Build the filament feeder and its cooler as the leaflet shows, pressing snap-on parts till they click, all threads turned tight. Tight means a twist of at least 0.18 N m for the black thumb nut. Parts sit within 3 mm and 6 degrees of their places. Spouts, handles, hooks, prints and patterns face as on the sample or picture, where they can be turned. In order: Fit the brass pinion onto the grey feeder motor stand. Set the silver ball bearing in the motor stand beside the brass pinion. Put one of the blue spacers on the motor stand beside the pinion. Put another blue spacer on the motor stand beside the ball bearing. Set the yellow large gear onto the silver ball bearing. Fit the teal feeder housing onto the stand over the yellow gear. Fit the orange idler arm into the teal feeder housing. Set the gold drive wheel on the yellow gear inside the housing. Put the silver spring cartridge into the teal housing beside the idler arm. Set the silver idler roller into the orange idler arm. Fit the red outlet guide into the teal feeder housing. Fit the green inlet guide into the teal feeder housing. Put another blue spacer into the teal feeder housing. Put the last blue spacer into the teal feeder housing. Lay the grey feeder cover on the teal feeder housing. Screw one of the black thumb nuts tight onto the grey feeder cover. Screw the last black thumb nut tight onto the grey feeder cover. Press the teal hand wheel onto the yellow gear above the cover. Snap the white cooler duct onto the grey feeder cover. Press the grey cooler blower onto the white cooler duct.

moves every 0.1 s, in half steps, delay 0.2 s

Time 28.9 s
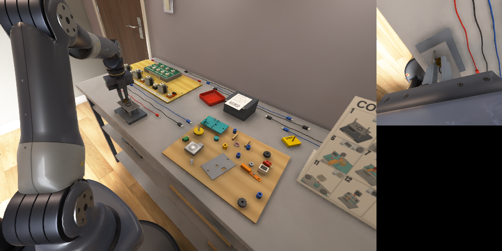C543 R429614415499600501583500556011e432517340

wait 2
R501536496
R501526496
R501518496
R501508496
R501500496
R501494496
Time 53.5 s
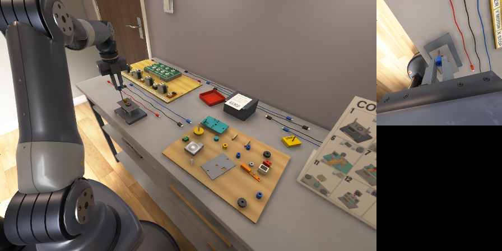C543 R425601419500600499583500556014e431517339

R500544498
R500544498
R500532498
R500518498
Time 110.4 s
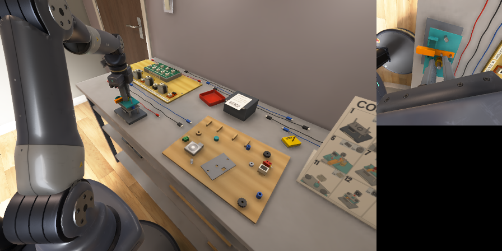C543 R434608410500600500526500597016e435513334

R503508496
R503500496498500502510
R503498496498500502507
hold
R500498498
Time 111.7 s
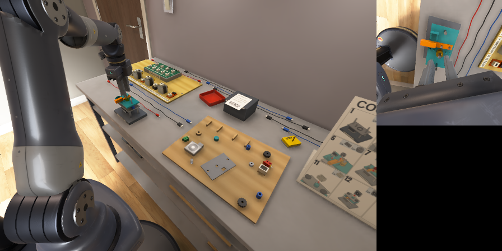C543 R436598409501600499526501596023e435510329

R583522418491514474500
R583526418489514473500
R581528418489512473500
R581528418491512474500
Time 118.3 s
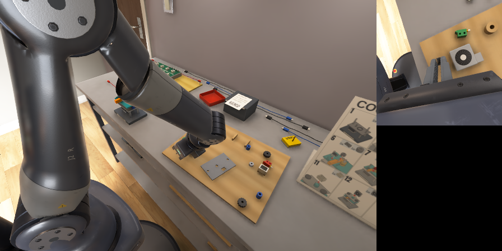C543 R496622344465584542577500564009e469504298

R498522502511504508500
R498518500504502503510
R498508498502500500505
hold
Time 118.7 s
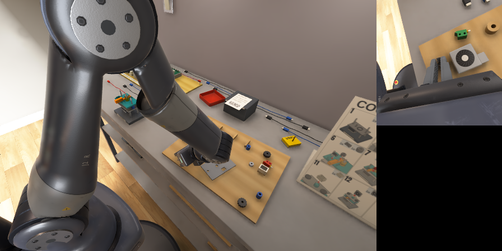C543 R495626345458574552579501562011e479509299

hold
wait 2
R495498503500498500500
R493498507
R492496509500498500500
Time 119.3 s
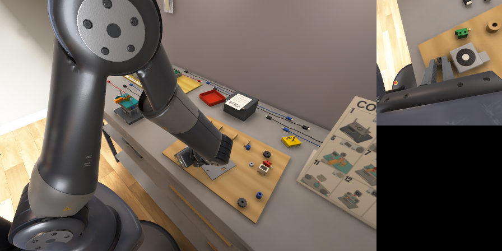C543 R495627345458574553579500562014e480510299

R493496507
R497498504500498500500
hold
R500500500
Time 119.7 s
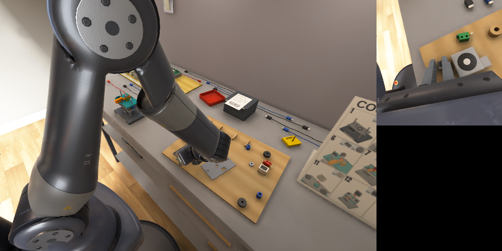C543 R494626346457574552578500563014e479509300

hold
R498500500500500500485
hold
hold
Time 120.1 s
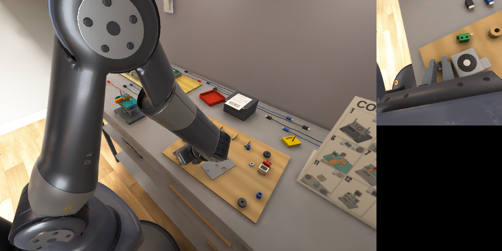C543 R494626347457574552577500564014e480509300

hold
R500496500
R495488503
R488480508
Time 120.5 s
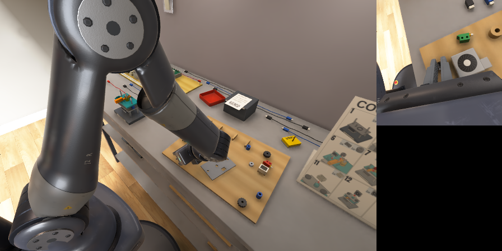C543 R494626347457574552577501564009e479509300

R471466523
R456456540500498500500
R441454554
R431456562500496500500
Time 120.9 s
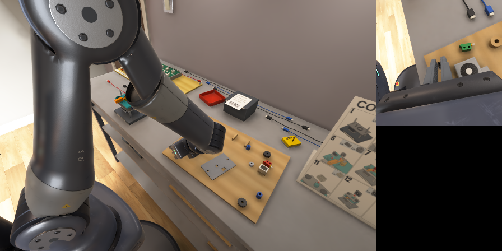C543 R489621351457574551577501564009e474507300

R429458564
R429460564502498502500
R428462566502498502500
R428462568502498500500
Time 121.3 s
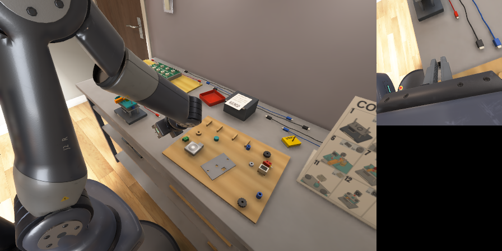C543 R475611364456575550576501565009e461502301

R428464568502498500500
R429466564500496500500
R428466566
R428468566502498500500
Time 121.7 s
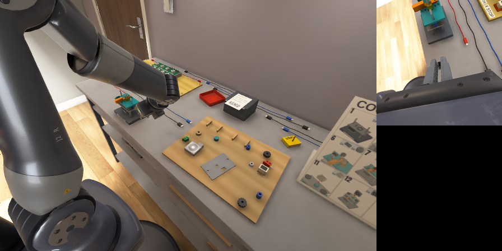C543 R459604379455575549574501567009e451500302

R428468568502498500500
R428470566502496502500
R426472567
R428476568500498500500
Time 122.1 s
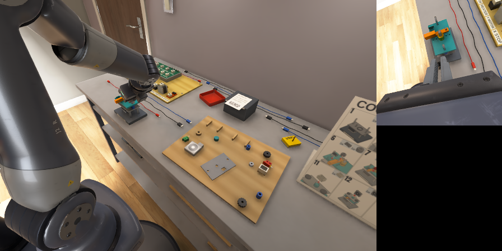C543 R443597394454575548573500568009e446499304

R428482570500498500500
R431496564
R455528542502498500500
R483552515
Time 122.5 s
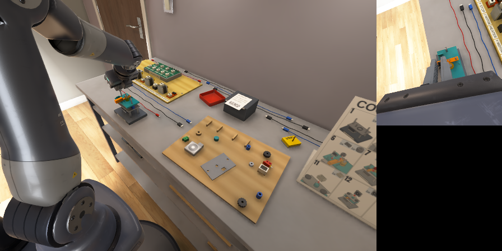C543 R427593410453575547572501570009e442501311

R498548502
R500530498
R502512498
R502502498
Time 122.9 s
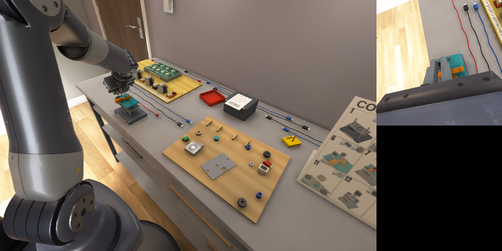C543 R423602414453574547571500570009e441505320

hold
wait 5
R501506496
R503512496498500500500
R502514498
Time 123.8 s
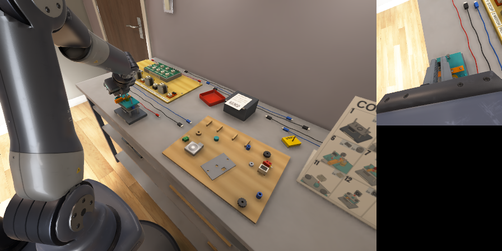C543 R423603414453575547571500570009e441505321

R500510498
R500508498
R500508498
R500506498
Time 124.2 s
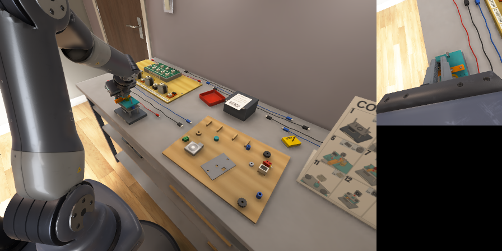C543 R423606414453575546571501570009e441506323

hold
hold
R502498498500500500510
R502498498500500500506
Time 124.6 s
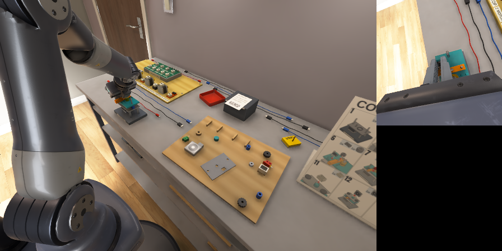C543 R423607414453575546571501570009e441507324

hold
hold
hold
hold
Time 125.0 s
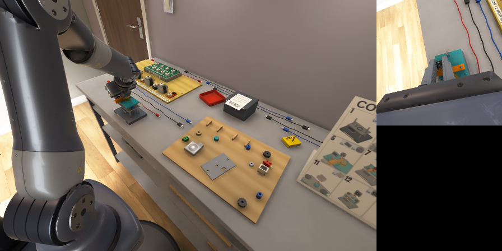C543 R423607414453575546571501570015e441507324

R500488498
R501472496
R508450491
R521438486500504498500
R552458471497508495500
R582488454495512495500
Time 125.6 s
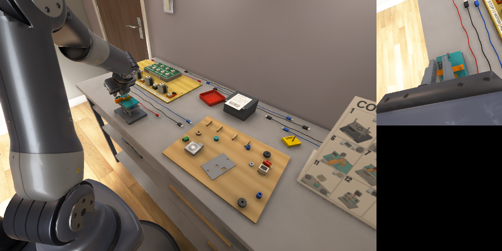C543 R424601413453575546571501570015e441505320

R596506447493514495500
R596512445493514495500
R596514445493514495500
R596514445491514494510
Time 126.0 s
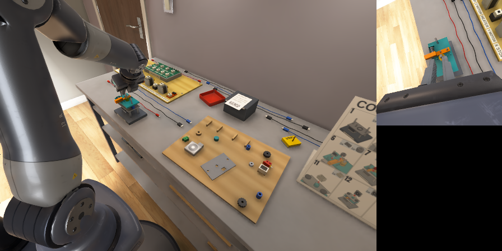C543 R439597405460578547577500564015e444501310

R598516447491516494500
R596518447491516494500
R594518445491514494500
R596518445493514495500
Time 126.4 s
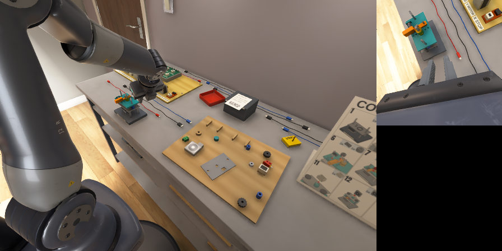C543 R460600393468582547583501555025e448500305

R596518447493514495500
R596518447491514494500
R596520447491514494500
R594520447491514494500
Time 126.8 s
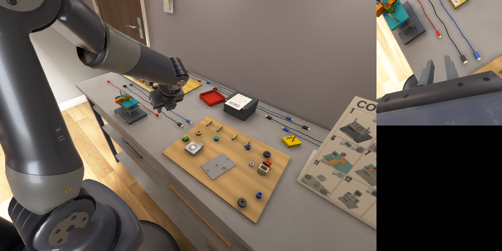C543 R480604381476586545589501546025e453500303

R594518445491516496500
R594518445491516496500
R594520447491514496500
R594520447491514496500
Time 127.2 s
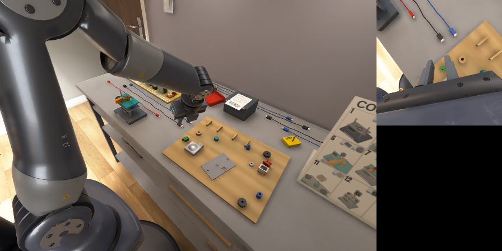C543 R501608369483589541593501536025e460502302

R594520445491514496500
R592518446491514496500
R594518447491516496500
R592518446491514496500
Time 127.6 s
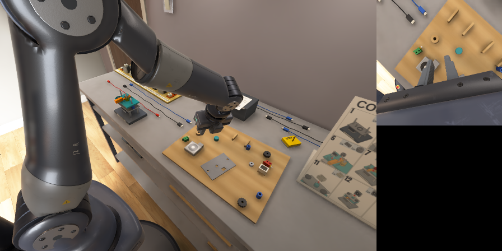C543 R521612357489592537597501526025e470505302

R590520446490514498500
R587518449492514499500
R571514457492512499500
R558512464494510497500
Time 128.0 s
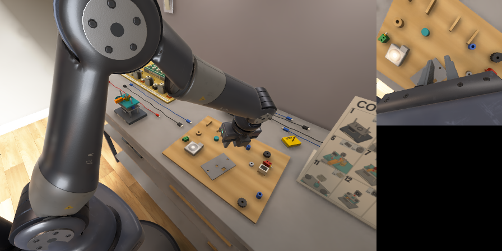C543 R542616344494595531599501515025e482511300

R544508474496508497500
R534506480496506499500
R519502487
R505500495
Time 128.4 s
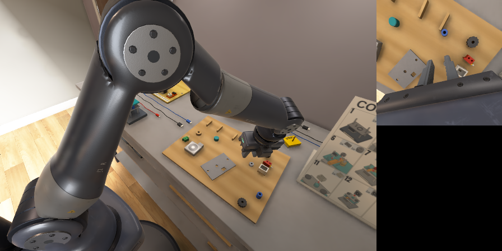C543 R555619336497596527600501507025e490516299

hold
hold
hold
hold
R498500502
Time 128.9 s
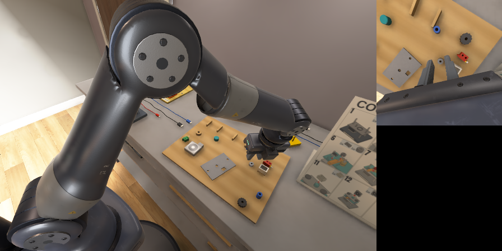C543 R558620335498596526600501506025e491517299

R496500501
hold
hold
hold
R500514500
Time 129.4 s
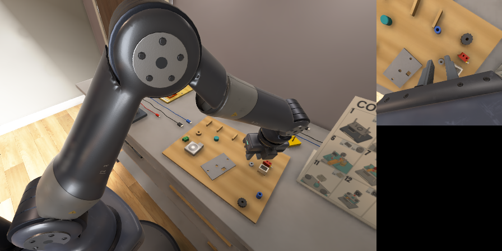C543 R558620335498596526600501506025e491517299

R500530500
R498532500
R498524498
R498514498
hold
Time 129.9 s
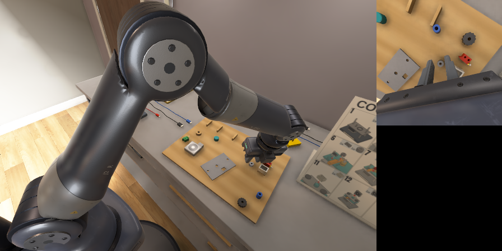C543 R558625335498596526600501506025e493519299

hold
hold
R498498500498500500481
hold
R500498500
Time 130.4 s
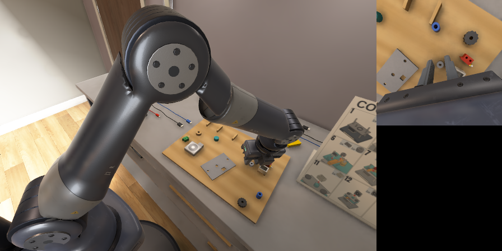C543 R558627335498596526600501506025e494519300

hold
hold
hold
R496494501
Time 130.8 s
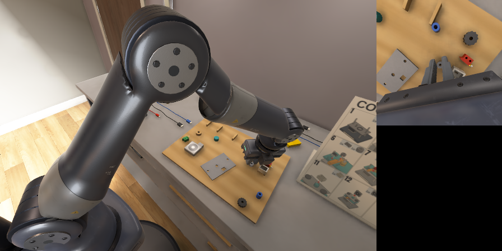C543 R558627335498597525600501506014e494519300

R489486504
R473474515
R452466529
R433464540
R420464548
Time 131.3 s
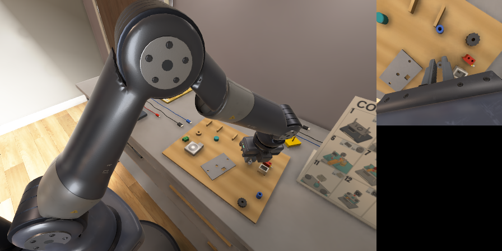C543 R555624337498597525600501506014e491517300

R413466553502500500500
R413470553
R413472553
R413472551
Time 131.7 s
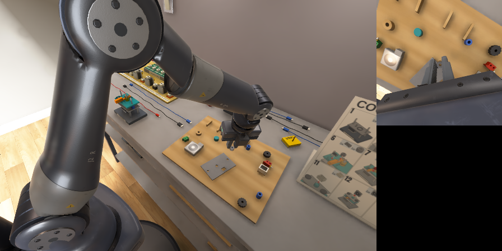C543 R539616347498597526600500506014e478509302

R413472553
R413474553
R413476553
R413476553
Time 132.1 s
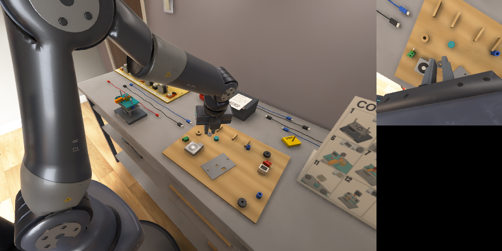C543 R520610359498597526600500506014e465504303

R413476553
R413476553
R413478553
R413478553
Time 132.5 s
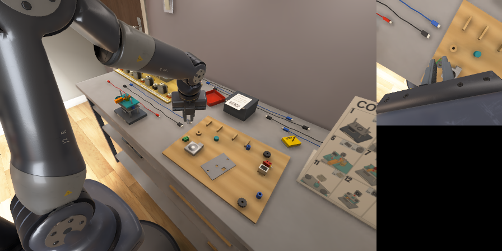C543 R500605371498597526600500506014e455501303

R413478553500502500500
R410476554
R413478553
R413480553
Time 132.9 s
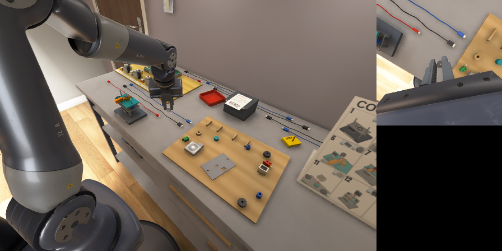C543 R481601384499597525600500505014e448500304

R412480555
R413480553
R413484553
R413484553
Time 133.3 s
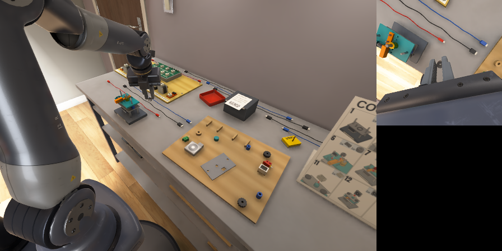C543 R462596396499597525600500505014e443500308

R413488553
R412492555
R426510545
R454538528
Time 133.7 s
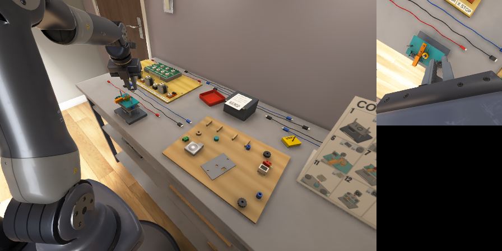C543 R442593408499597525600500505014e437503315

R479548512
R494536501
R500518498
hold
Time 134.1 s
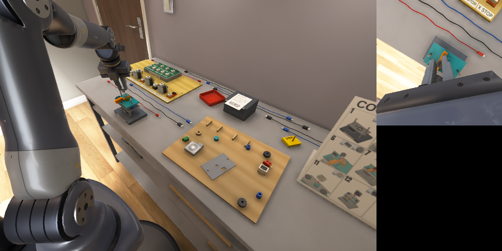C543 R431600416499597525600500505014e434507324

hold
hold
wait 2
R503498494
hold
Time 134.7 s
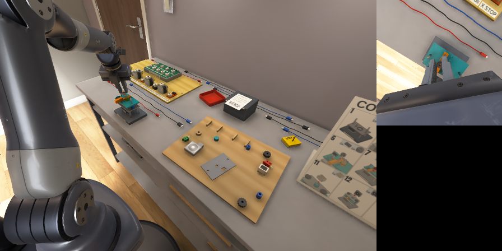C543 R431602416499597525600500505014e434507325

R503498496
hold
hold
R502502500
R502506500
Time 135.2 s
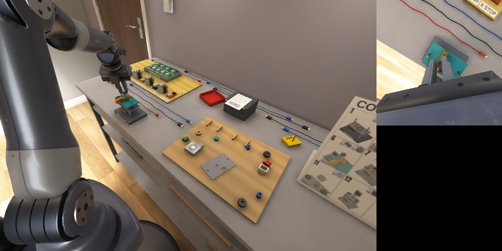C543 R431602415499597525600500505014e434507324

R500508498
R500506498
R500506498
R500506498
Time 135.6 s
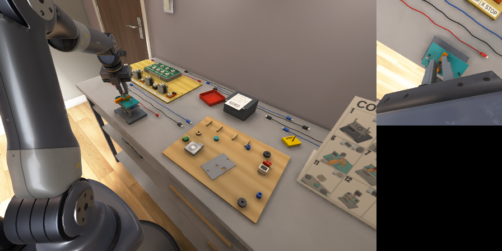C543 R431604416499597525600500505014e434507325

R500506500
R500506500
R500506498
R500508498
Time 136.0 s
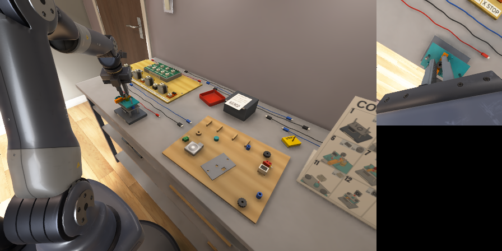C543 R431605416499597525600500505014e434508326

hold
hold
R500500498500500502500
hold
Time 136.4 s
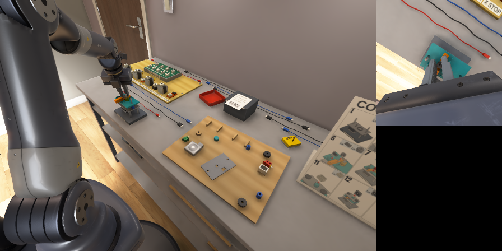C543 R431607416499597525600500505014e434508327

hold
R500500498500500500510
R500500498500500500505
R502496498
